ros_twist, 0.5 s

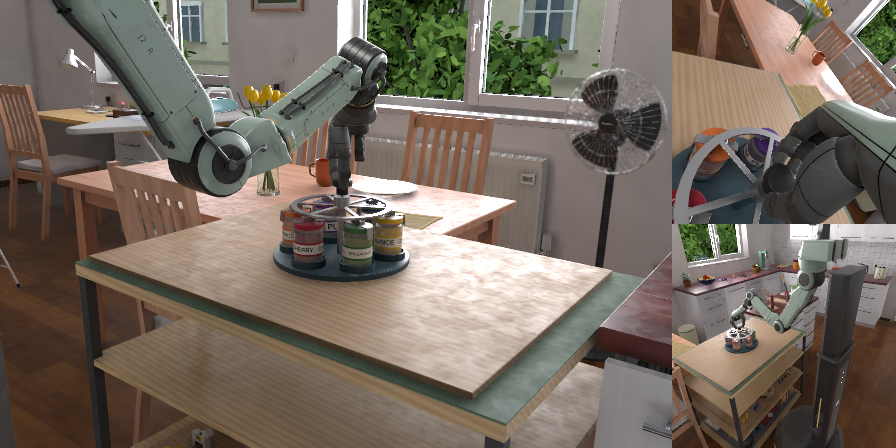R 672 61 182, 0 -1 -100, 67 74 -1, 32, tips 19 29 149, 31 80 150, 8 80 150, -13 52 68. Base. Camera -305 -811 457, 71 65 -27, 67 -74 1

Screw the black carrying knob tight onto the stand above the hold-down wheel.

twist: {linear: {x: 0.000, y: 0.000, z: -0.001}, angular: {x: 0.01, y: -0.01, z: -1.43}}
gripper: {position: 0.031}
thumb: {thumb_x: 0.001, thumb_y: -0.002, thumb_z: 0.001}
index: {index_x: 0.000, index_y: 0.000, index_z: -0.001}
middle: {middle_x: 0.000, middle_y: 0.002, middle_z: 0.001}
ring: {ring_x: 0.000, ring_y: 0.000, ring_z: 0.000}
cmd_vel: {linear: {x: 0.000, y: 0.000}, angular: {z: 0.000}}
